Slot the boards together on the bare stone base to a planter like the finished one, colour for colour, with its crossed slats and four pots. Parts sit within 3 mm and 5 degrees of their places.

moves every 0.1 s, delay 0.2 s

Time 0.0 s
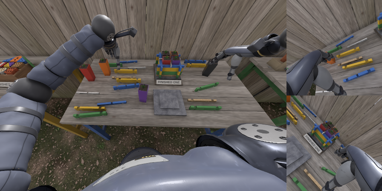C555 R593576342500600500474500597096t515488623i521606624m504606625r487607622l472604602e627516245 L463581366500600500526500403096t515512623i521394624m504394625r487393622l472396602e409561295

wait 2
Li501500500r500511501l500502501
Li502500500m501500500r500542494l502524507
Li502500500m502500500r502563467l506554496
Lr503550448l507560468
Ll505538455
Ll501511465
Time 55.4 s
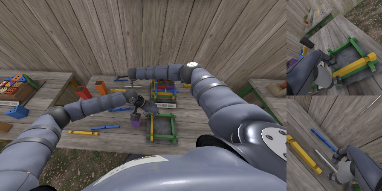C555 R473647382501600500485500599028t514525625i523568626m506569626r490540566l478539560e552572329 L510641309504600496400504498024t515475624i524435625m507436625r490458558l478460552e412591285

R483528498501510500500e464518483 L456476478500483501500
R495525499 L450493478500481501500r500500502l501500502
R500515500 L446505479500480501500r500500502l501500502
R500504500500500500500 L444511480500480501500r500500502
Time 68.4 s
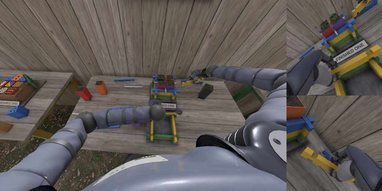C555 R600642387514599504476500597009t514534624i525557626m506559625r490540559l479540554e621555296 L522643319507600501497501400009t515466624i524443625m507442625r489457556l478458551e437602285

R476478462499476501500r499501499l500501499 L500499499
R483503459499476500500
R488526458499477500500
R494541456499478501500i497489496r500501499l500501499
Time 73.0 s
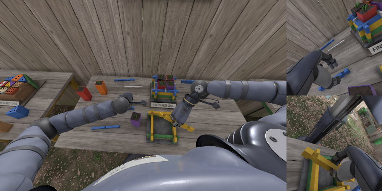C555 R542631294488599506457501410009t514534624i524557626m506559625r490542556l478542551e622555293 L472639330501600507506507400028t515475625i524432626m507432625r490460565l478460559e395595270

R479506481499480501500 L451526510502498501500e476495475
R488521488500489500500 L462530507501498501500e486500481
R495531494500495500500 L474531505501498501500e494504487
R499530498t504519493r500501500 L488528502
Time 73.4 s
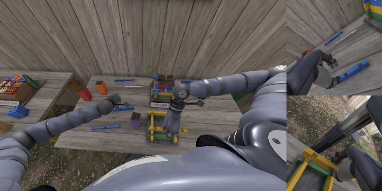C555 R532631285486599502489500401009t514534624i524557626m506559625r490542556l478542551e612558307 L453649334500600509509509401028t515475625i524432626m507432625r490460566l478461560e386593262

R501522500 L497521501
R501511500 L500510500
hold
hold
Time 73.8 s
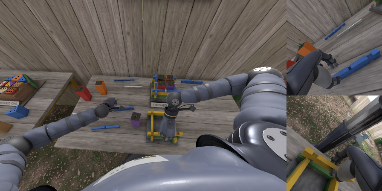C555 R531643283486599501494500400009t514534624i524557626m506559625r490543556l478542551e607564311 L445661335499599510511510401028t515475625i524432626m507432625r490460566l478461560e385596258

hold
hold
R500502500499502499500 L501509500t500496500i500504500m499503500
R499504500498505498500 L501517499t500494500i500506500m499505500
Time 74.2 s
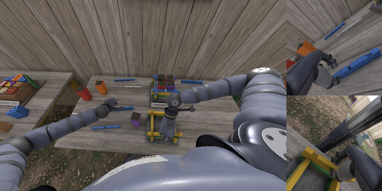C555 R531644283486599501494500400009t514534624i524557626m506559625r490543556l478542551e607564311 L445661335499599510511510401028t515475625i524432626m507432625r490460566l478461560e386596258

R499507500 L501517499t500494500i500506500m500505500
R500509499 L500513499t500495500i500506500m500505500
R501506499 L500507499t500495500i500506500m500505500
R500502500 Lt500495500i500506500m500505500
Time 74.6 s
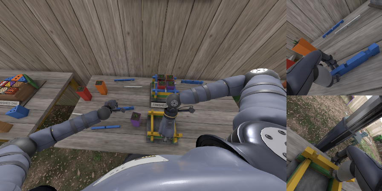C555 R530646283488599500489498401009t514534624i524557626m506559625r490543556l478542551e606565311 L445667335499599510511510401016t515469625i524438626m506437625r490460566l478461560e387598257

L500500500t500499500i500502500m500505500
Lt500495498i499504498m500502499
Lt501488496i498507497m500504497r500500498l501499498
R501501500 Lt502482494i498509497m500506497r500500497
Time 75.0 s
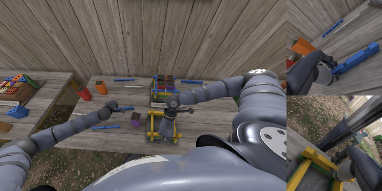C555 R530647283488599500489498401009t514534624i524557626m506559625r490543556l478542551e606566311 L445668335499599510511510401011t515468625i524441626m506441626r490460566l478461560e388599257

R501502500499501501500 Lt502481494i498510497m499507497r500500497l501500497
R501504500 Lm499507497r500500497l501500497
R501506500500500501500 Lt502482494r500500497
R500509500 Lr500500497l500500498
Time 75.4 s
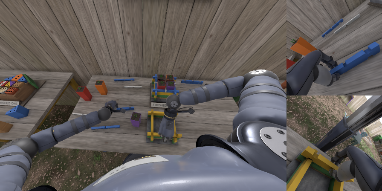C555 R531648283487599499488497401009t514534624i524557626m506559625r490543556l478542551e606566311 L445668335499599510511510401009t515466624i524442626m506441625r490460563l479461557e388599257

R500510500 Lr500500497l500500498
R500508500
Lr500499497l500499498
hold
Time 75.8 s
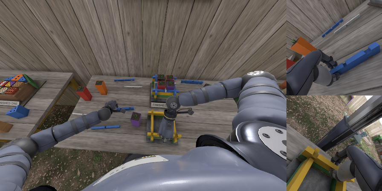C555 R531651283487599499489497401009t514534624i524557626m506558625r490543556l478542551e606568311 L445668335499599510511510401009t514466624i524442626m506441625r490460559l479461554e388599257

hold
R500502500t502510498i499494499m500496499 Lr500499499l500499498
R500499501t500499500i500499500m500499500
Rt500499500i500502500m500501500 L500499501
R500498501t500498499i500503499m500503499 L500495500r499499499
R501488501500501500500t500497499i500504499m500504499e504491499 L500483500500501500500
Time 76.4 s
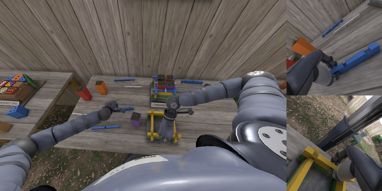C555 R531650283487599499489498401010t514533625i524557627m506559625r490543556l478542551e606568310 L445668335499599510511510401009t514466624i524442626m506441625r490459557l478459551e388599257

R505478501500503500500t500495500i500508499m500506500r500499502l500499501e511484494 L500472500500503500500
R515477504500509499500t501497501i500506500r500498504l501497503 L500472500500507500500
R527482507499517499500i500503500m500502501r500499503l500499504 L500479500500510500500
R538488511499524500500r500499506l500499503 L501489500501507500500e493489501
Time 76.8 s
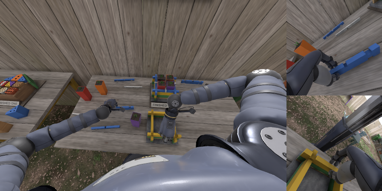C555 R532645283487599499486498401019t514529624i524562625m506563624r490543557l478542551e608564309 L446662335499599510509510401009t514466624i524442626m506441625r490458556l478459551e386596257

R544492514499527500500l500501504 L501496499
R545493515499528499500r500499505l501499504
R541493514499526499500r500500502l501499504
R531495510499521499500r500500502
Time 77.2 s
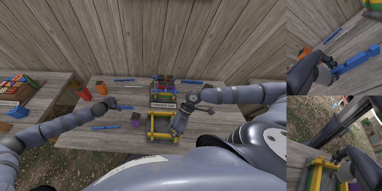C555 R547639288487599502455496411023t515528625i524566625m506565625r490541563l478540556e626556287 L445656335500599511499511401009t514466624i524442626m506441625r489458556l478459551e382592257

R521497507499514499500
R511499504500507499500
hold
R500500500500500500500
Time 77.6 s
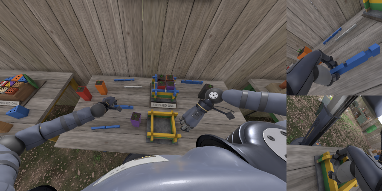C555 R561637293490599505429496430023t515528625i524566625m506565625r490540566l479539559e633551268 L445656335500599511499511401009t514466624i524442626m506441625r489458556l478459551e382592258

L500500500
hold
B500500501
B503500509
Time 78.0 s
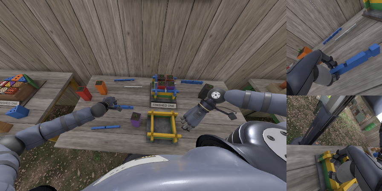C555 R562637294490599505428496431023t515528625i524566625m506565625r490540566l479539560e633551266 L445656335500599511499511401009t514466624i524442626m506441625r489458556l478459551e382592257

B508500525
B514501542
L497502501 B518501555
R497500503 B521501562
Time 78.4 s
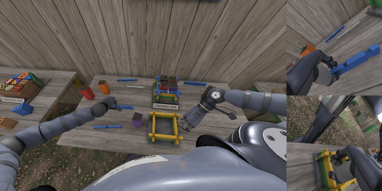C555 R562637294489599505428496431023t515528625i524566625m506565625r490540566l479539560e633551264 L445656336500599511499511401009t514466624i524442626m506441625r489458556l478459551e382592260

L498500500 B522501565
B521501564
B519501558
B515501546
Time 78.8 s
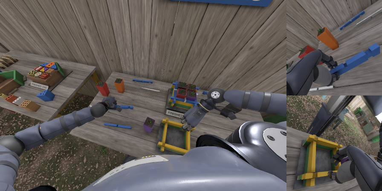C555 R562637294490599505428496431023t515528625i524566625m506565625r490540566l479539560e635551262 L445656335500599511499511401009t514466624i524442626m506441625r489458556l478459551e383592259

B510500531
R501500498 L502499499 B505500514
R503500497 L503499499
hold
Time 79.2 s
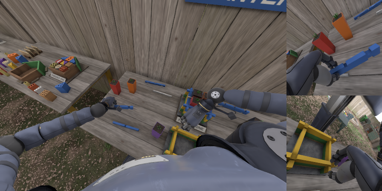C555 R562637294490599505428496431023t515528625i524566625m506565625r490540566l479539560e634551265 L445656335500599511499511401009t514466624i524442626m506441625r489458556l478459551e383591257

hold
hold
hold
R513500500500508500500 L509493495500506500500
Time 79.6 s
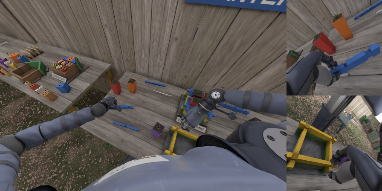C555 R562637294490599505428496431023t515528625i524566625m506565625r490540566l479539560e633551267 L445656335500599511499511401009t514466624i524442626m506441625r489458556l478459551e382592258

R529500499499516500500 L522484489500512500500
R544500498499524500500 L533476483500518500500
R552501499499530500500 L541471479499522499500
R556501501499533500500e497491448 L544469478499525499500e500483516
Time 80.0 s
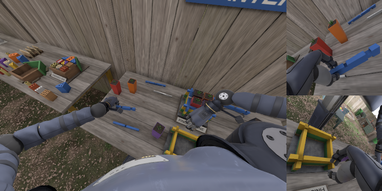C555 R571637293491599505417495444023t515528625i524566625m506565625r490540566l479539560e635549259 L452652332501599511487511401009t514466624i524442626m506441625r489458556l478459551e382590258

R555501504499533500500e495496455 L545469479499526499500e503481521
R554501507499533500500e494499465 L545469479499525500500e507481524
R555501508499532500500 L545469478499525500500e511480526
R555502509499532501500 L547472477499526499500e515479529
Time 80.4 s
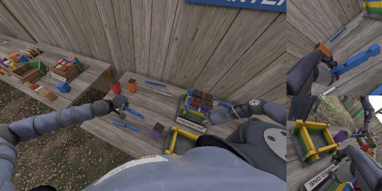C555 R595637295494599508401494491023t515528625i524566625m506565625r490540566l479539560e634544237 L471638323506599509452510413009t514466624i524442626m506441625r489458556l478459551e382584265

R553502511499533501500 L548476477499527499500e520480531
R552504512499533501500 L550481476499528500500
R552505514499533501500 L551486476499529500500t504483494i498510496r500499500
R552506517499533500500e500513497 L552489476499529500500
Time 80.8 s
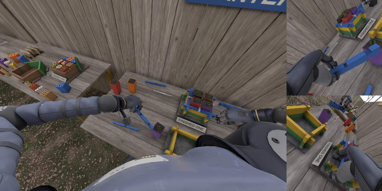C555 R619638299496600508409493540023t515528625i524566625m506565625r490540566l479539560e631546227 L492627312508600505421510439009t514466624i524442626m506441625r489458556l478459551e389575277

R551507518500532500500e499522497 L552490476499529500500
R550508520500532501500e499522500 L553493475499530500500
R549507521500533501500e501520506 L553496474499530500500
R548507524500533500500e503515513 L553501475499529500500
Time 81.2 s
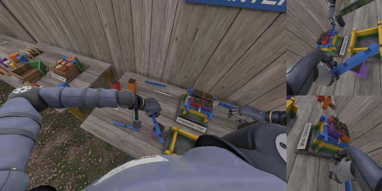C555 R642641306498600509439492579023t515528625i524566625m506565625r490540566l479539560e631552225 L515622301509600500403508479009t515466624i524442626m506441625r490457556l478459551e405568292

R548507526500533500500e503513517 L552505475499528500500e558526508
R547507528501532500500e504509524 L547508477499526500500e555545497
R546508529501532500500e505505531 L539513480499523500500e549548489
R545511531501532500500e505506539 L525523488500515499500e534545483
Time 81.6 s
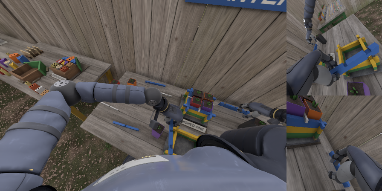C555 R666645318501600509491491599023t515528625i524566625m506565625r490540566l479539560e632561233 L541624289506600494404507527009t515466624i524442626m506441625r490457556l478459551e436575299

R542513531501530500500e502511541 L512533494500507499500e517537483
R529511523501521499500e497524525 L503528498e507524488
R516508515501512499500e491539507 L500517500e502515492
R510510510500509499500e487546504 L499511499501500500500t502483494e501512493
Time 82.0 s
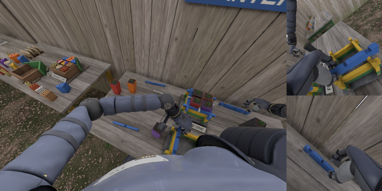C555 R683650329503600509531490595023t515528625i524566625m506565625r490540566l479539560e633564246 L548635285505600493409508541009t515466624i524442626m506441625r490457556l478459551e446588294

R510513508500508499500e487539510 L499510499e501512493
R508517506500506499500e487532514 L500508500e501508495
R504523504500503499500e486530516 Le500503498
R501519502e490521513
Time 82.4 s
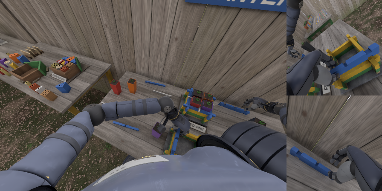C555 R688655334504599510543490590023t515528625i524566625m506565625r490540566l479539560e629581251 L548640285505600494409508541009t515466624i524442626m506441625r490457556l478459551e447594291

R499509501500500500500e495509506
hold
hold
hold
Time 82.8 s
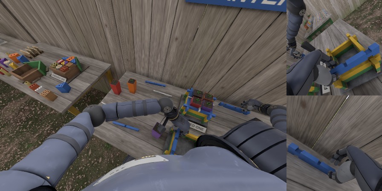C555 R689662334504599509545490589023t515528625i524566625m506565625r490540566l479539560e624590255 L548640285505600493409508541009t515466624i524442626m506441625r490457556l478459551e447595290

hold
R500506500 L499501499
R500512499 L499503498499499500500
R500514499 L499507498
R500513499 L500510499
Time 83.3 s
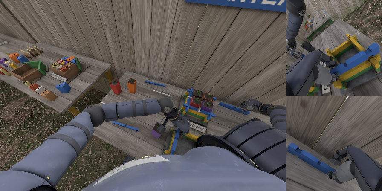C555 R689662334505599509545490589023t515528625i524566625m506565625r490540566l479539560e624591256 L548640285505600494409508541009t515466624i524442626m506441625r490457556l478459551e447595290

R499508500 L500510500
L500509500e502509493
R500500500 L500511500e502512491
L499511500e502511492
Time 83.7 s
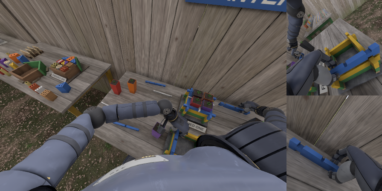C555 R689668334504599509545490589023t515528625i524566625m506565625r490540566l479539560e622594259 L548644284505600493409508540009t515466624i524442626m506441625r490457556l478459551e447597288

R500500500 L499508500e501507495
L499505500501500501500e501503498
hold
hold
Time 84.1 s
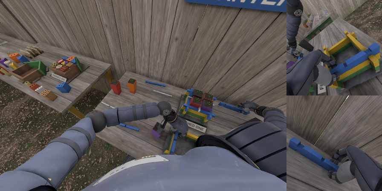C555 R689668334505599509545490589023t515528625i524566625m506565625r490540566l479539560e622594260 L549647285506600493409508540009t515466624i524442626m506442625r490457556l478459551e448601286

R500501501t500506500i500495500m501496500 L499502501t501487496i499507498m500505498
R500502500t500507500m501495500e496505502 L499500501t500495499i500502499m500502499
R500502500t500507500i500494500m500495500 L500500500t500501500i500499500m500499500
Rt500506500i500494500m500495500 L499497500t500502500i500498500m500498500
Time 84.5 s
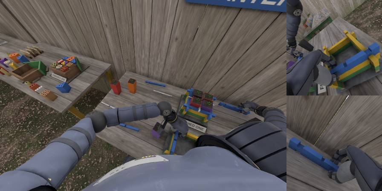C555 R689668334505599509545490589020t515529625i524565626m506564625r490540566l479539560e622594260 L548647285505600493409508540009t515466624i524442626m506442625r490457556l478459551e448601286

Rt500502499i499498500m500499500 L497485501500499500500t500503500i499497500m500497500
Rt501509497i499497498m500497498r500500499l500500499 L494472502500497500500t500504500i500496500m500496500
Rt502515494i498494497m499495497r500500497l500500497 L481463505500490500500i500495500m500495500r500501502l500500503
Rt502519493i498492497m499492496l501500497 L465461508500482501500m500497500r500502506l500501503
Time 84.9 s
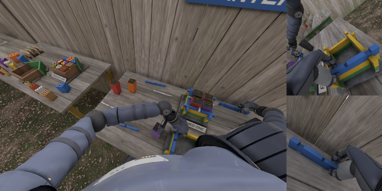C555 R689668334504599509545490589011t515534626i524560626m507560626r490540566l479539560e620595260 L548644285505600493408507540014t515468625i524439626m506438625r490457556l478459551e447600286

Rr500500497 L453467511501475501500m500499500r500501504l501502506
R499499500500500499500t502516494i499491497r500500497l501501497 L447476512501472501500i500500499l501501504
Rr500500497 L443489513500470501500r500500502l500500503
R500497499r500500497l500500498 L441502514500468502500l500500502
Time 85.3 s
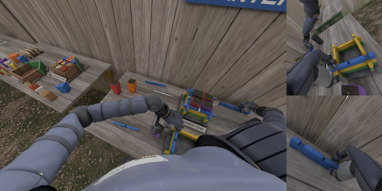C555 R689669334504599509545490589009t515536624i523560625m506560625r490540563l479539557e620595260 L534628288506600496401506516022t514471625i524434626m506434625r490459561l478460555e430596288

R499485499500499500500r500500497l500500498 L442514513500468502500r500500502
R495472497500498500500 L445523512500470502500r500500502
R484466490500494500500 L448527511500473502500r500500502l501500501
R474465484500489501500r499501498l500501499 L452527511500474502500r500500502
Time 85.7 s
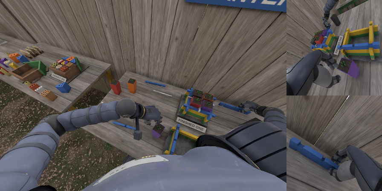C555 R689666334505599509544490589009t515536624i524560625m506560625r490540559l479540554e621594258 L509628294505600499405505469022t514471625i524435625m506435625r490459563l478460558e406598276

R466464479500485501500 L452528511500474502500
R461462477500483501500 L449529513500473502500r500501501l500500501
R458461475499482501500r500501499l500501499 L447530513499471502500r500501501
R457461475499481501500 L446531513499471502500
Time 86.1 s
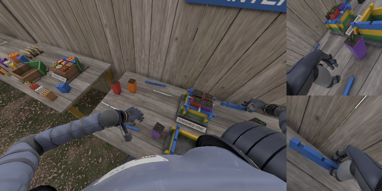C555 R676649327503599510527490596009t515536624i524560625m506560625r490541557l479541552e624587233 L484641300503600500429502429022t514471625i524435625m506435625r490459565l479460559e388603253

R456463474500481502500e490493465 L452533511500475502500
R456466473500481502500t501516494r500502499e489494468 L462534509500480501500
R454476472499479501500e490489469 L477533506500487501500
R450487470499477501500e493475468 L490529503500494501500
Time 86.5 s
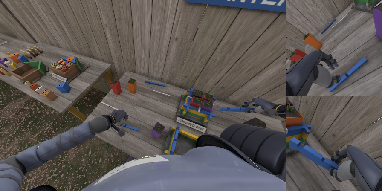C555 R660634317500600509504491600009t515536624i524560625m506560625r490542556l478542551e622583220 L464654305501600500459500409022t514471625i524435625m506435625r490460566l478461560e384604241

R447495469499476502500e496461469 L498519501
R446498468499476502500e497456474 L500508500
R446499468499477502500e496455478
R446499468499477501500e496455484
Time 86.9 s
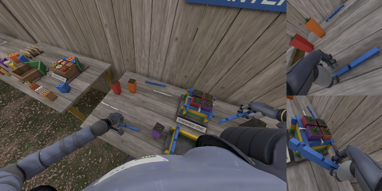C555 R638626304497600507471492595009t514536624i524560625m506560625r490543556l478542551e618572206 L457666307500600500471500404022t514471625i524435625m506435625r490460566l478461560e385606236

R446499469499477501500e498453491
R447499469499477501500e499450498
R447499468499477501500e499454503
R447499469499476501500e500462507
